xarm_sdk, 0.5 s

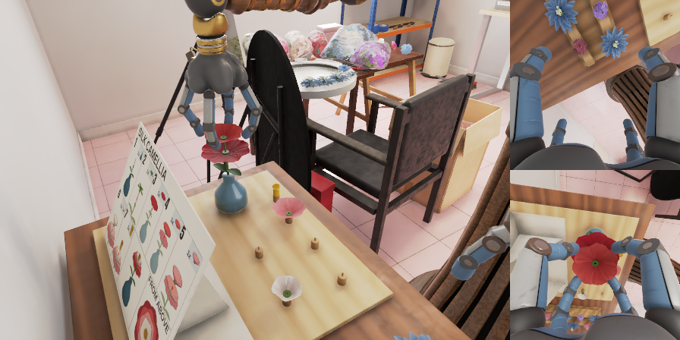R 516 -620 232, 0 0 -100, -59 81 0, 86, tips 0 -52 178, 54 0 178, 0 53 178, -54 -1 179. L 582 28 260, 0 0 -100, 0 -100 0, 195, tips 0 110 179, 110 0 179, 0 -110 179, -110 0 179. Camera 939 -42 601, -55 -62 -56, -72 69 -5
right.set_servo_cartesian([516.4, -619.6, 232.0, -179.9, -0.1, -144.0])
right.set_gripper_position(373)
right.move_thumb(0.0, -52.0, 178.4)
right.move_index(54.1, 0.1, 178.3)
right.move_middle(-0.1, 53.3, 178.3)
right.move_ring(-53.6, -0.7, 178.8)
left.set_servo_cartesian([582.2, 28.1, 260.4, -179.9, 0.1, 0.0])
left.set_gripper_position(850)
left.move_thumb(0.0, 109.7, 178.9)
left.move_index(109.8, 0.0, 178.8)
left.move_middle(0.0, -109.8, 178.8)
left.move_ring(-109.8, 0.0, 178.8)

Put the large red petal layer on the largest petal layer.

right.set_servo_cartesian([516.8, -618.1, 225.9, -179.9, -0.1, -144.0])
right.set_gripper_position(362)
right.move_thumb(0.0, -51.2, 178.2)
right.move_index(52.1, 0.8, 178.7)
right.move_middle(-0.1, 51.7, 177.9)
right.move_ring(-51.6, 0.3, 177.8)
left.set_servo_cartesian([582.0, 28.2, 260.5, -179.9, 0.1, 0.0])
